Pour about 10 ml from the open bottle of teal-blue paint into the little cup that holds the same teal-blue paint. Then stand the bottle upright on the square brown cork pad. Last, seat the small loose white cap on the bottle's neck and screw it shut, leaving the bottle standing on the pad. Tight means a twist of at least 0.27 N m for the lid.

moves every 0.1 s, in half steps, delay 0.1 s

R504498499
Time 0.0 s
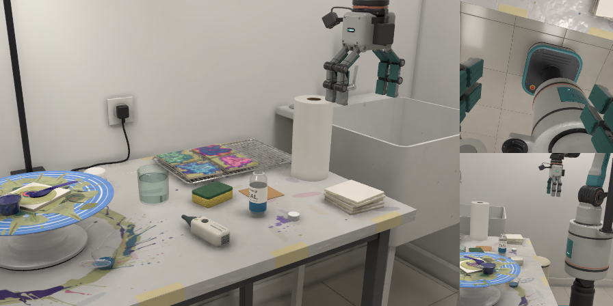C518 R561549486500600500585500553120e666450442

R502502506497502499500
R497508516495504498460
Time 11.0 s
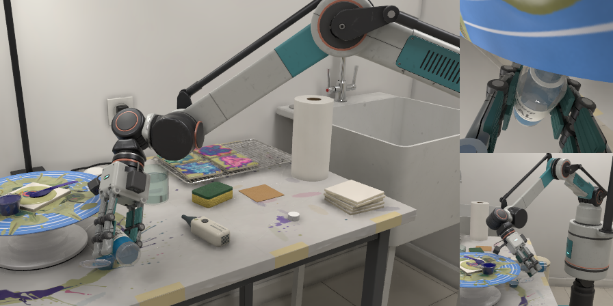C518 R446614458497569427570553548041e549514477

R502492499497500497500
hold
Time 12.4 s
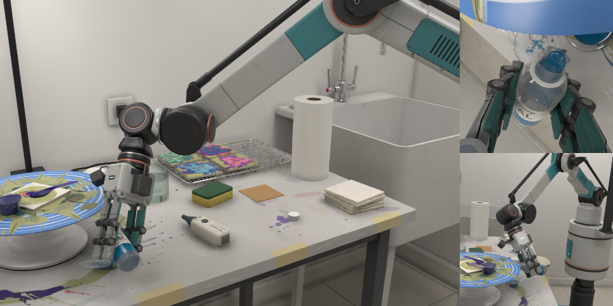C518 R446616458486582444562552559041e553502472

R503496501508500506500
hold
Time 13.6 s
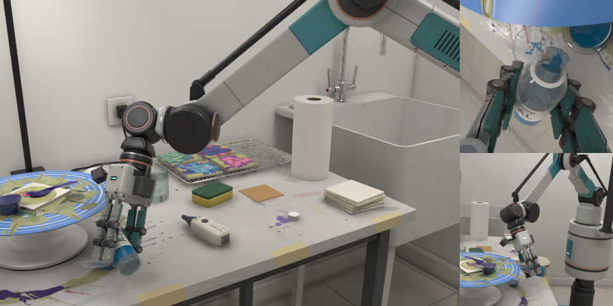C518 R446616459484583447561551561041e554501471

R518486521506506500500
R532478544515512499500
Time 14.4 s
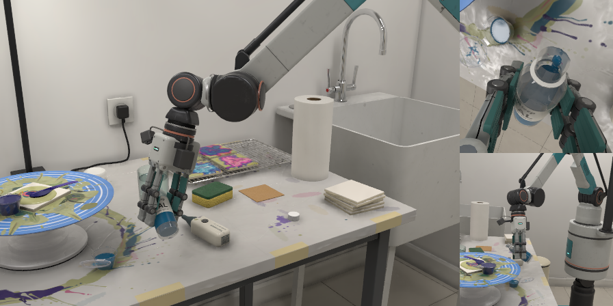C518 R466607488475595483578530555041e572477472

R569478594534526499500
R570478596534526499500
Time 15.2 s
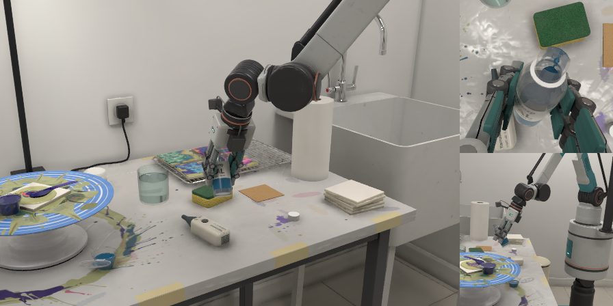C518 R496603531480589541595507530041e585468475

R566510598538528499500
R564514598538528499500
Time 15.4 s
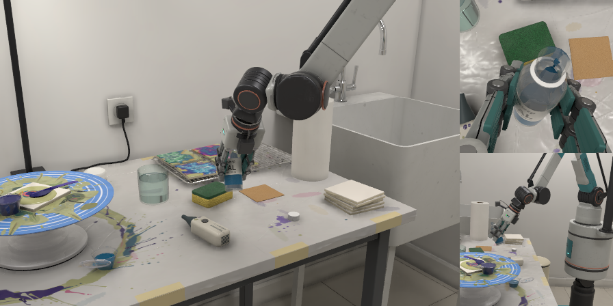C518 R503604542485582555598504521041e583470477

R564520598538528499500
R560526593535526498500
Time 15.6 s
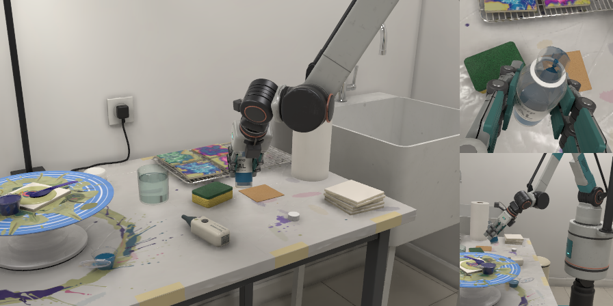C518 R510606553491573567599501511041e579474481

R555532584533526497500
R545536567527522499500
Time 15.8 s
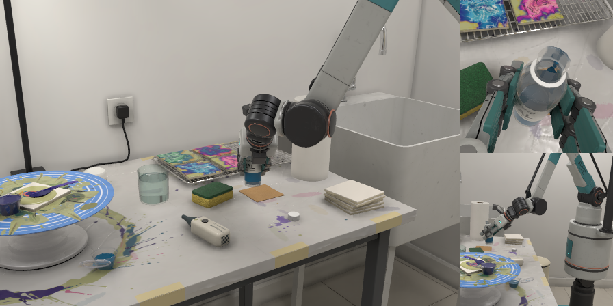C518 R516610562499565576600500502041e574480486

R531538546519518500500
R518530526510512499500
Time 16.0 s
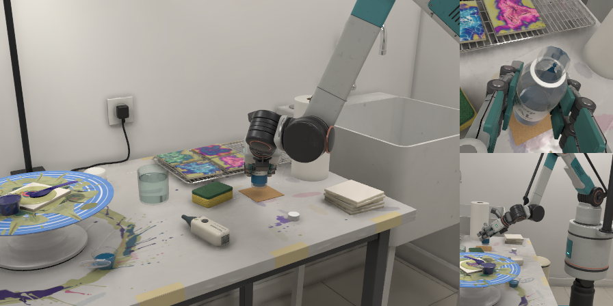C518 R520614567504559581600500495041e570487489

R508522510
R504512501502502499500
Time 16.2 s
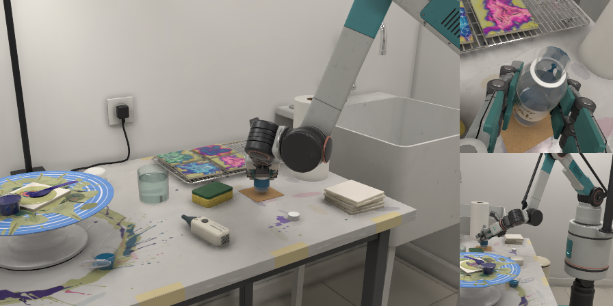C518 R520617569506557582600500493041e568490491

R502504499
hold
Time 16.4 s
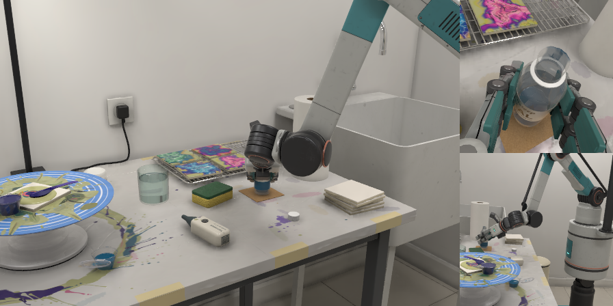C518 R520618569506557582600499493041e567491491

R502498499
R502498499
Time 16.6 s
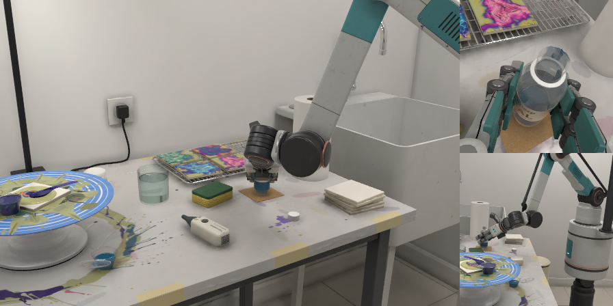C518 R520618569506557582600499493041e567491491

hold
hold
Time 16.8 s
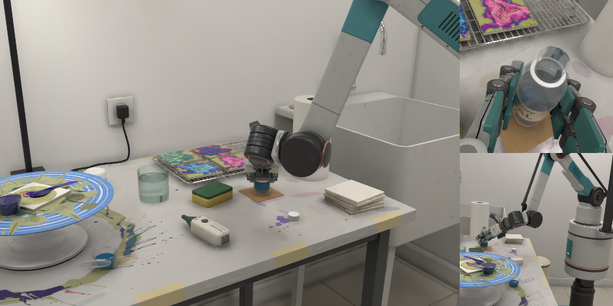C518 R520618569506557582600499493041e567491491

hold
hold
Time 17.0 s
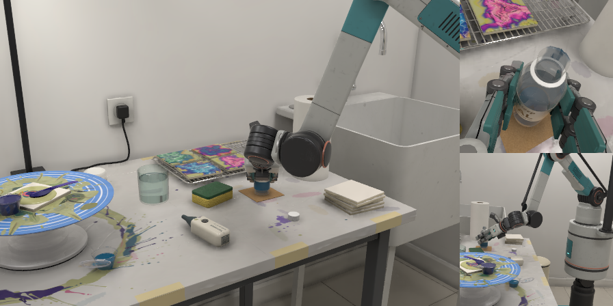C518 R520618569506557582600499493041e567491491

hold
hold
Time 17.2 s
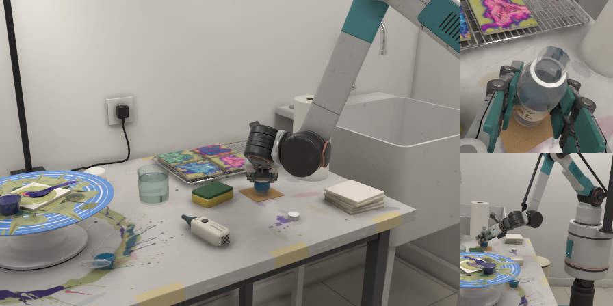C518 R520618569506557582600499493041e567491491

R502498499500500500531
hold
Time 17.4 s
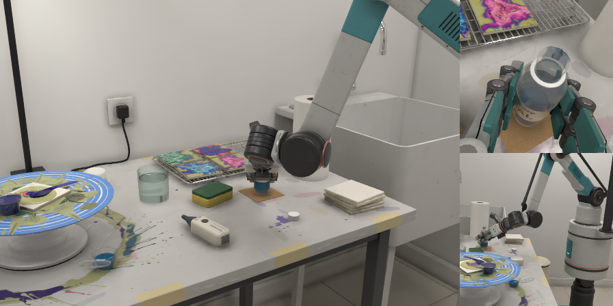C518 R520618569506557582600499493041e567491491

hold
hold
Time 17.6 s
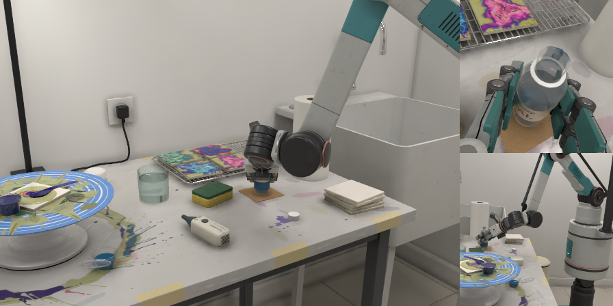C518 R520618569506557582600499493054e567491491

hold
hold
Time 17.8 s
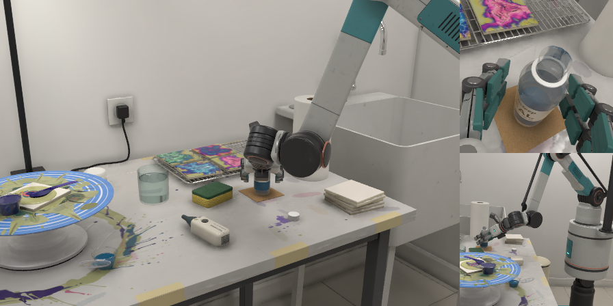C518 R520618569506557582600499493072e567491491

hold
hold
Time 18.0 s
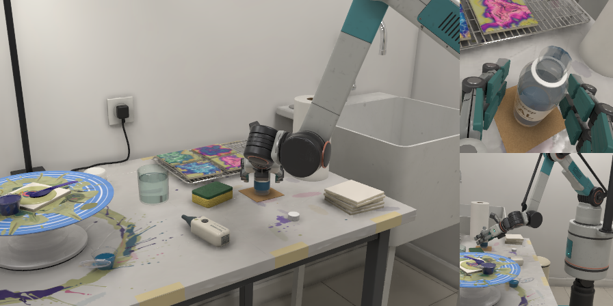C518 R520618569506557582600499493072e567491491

hold
hold
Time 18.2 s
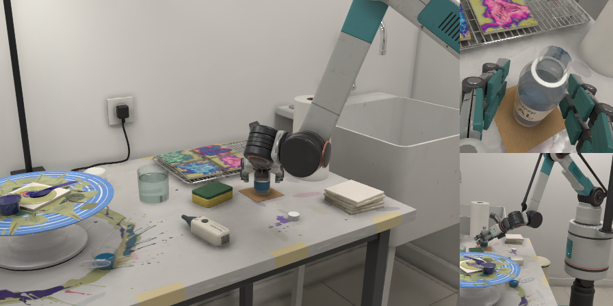C518 R520618569506557582600499493072e567491491

R501492491
R502484480500498500500
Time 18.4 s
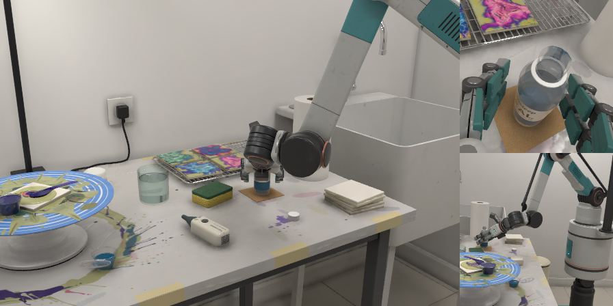C518 R520618568506557582600499493072e567491490

R504474463495490498500
R505470449487478492500
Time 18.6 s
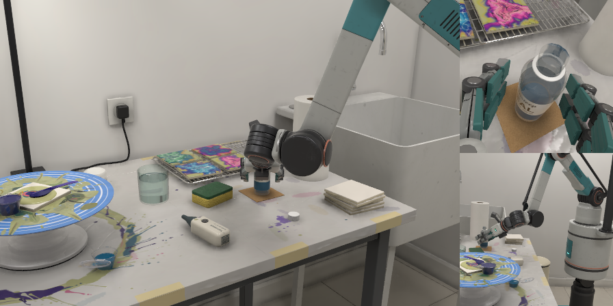C518 R520616564504558581600498496072e569487488

R509472442478458486500
R515476442470442481500
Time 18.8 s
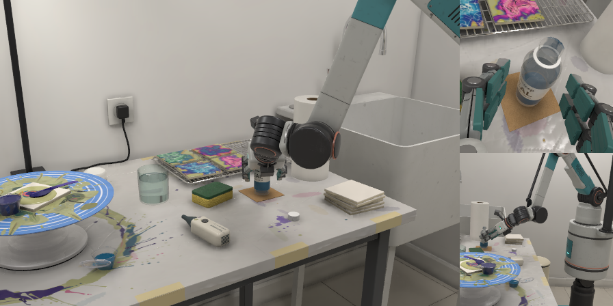C518 R521613558496564576599493511072e574480485

R522484448466430476500
R526492453463422473500
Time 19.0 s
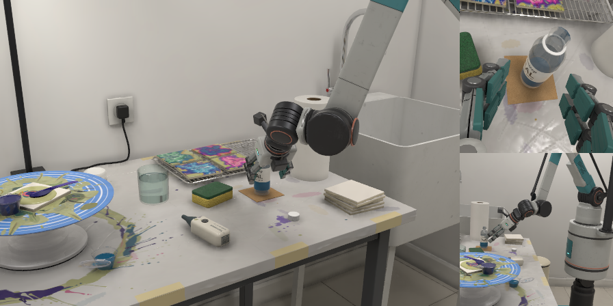C518 R523611552484574565592487537072e582473484

R525496455465420474500
R525496457468420475478
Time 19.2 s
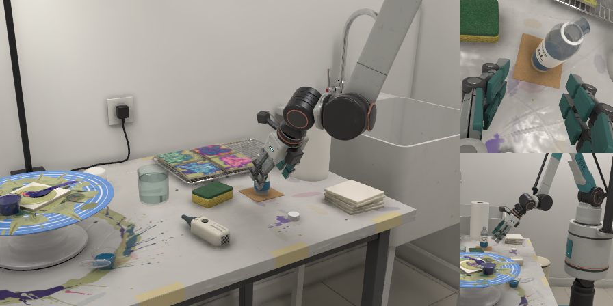C518 R526611547475584548575485564072e591467485

R527498457469420473500
R528500454470416470500
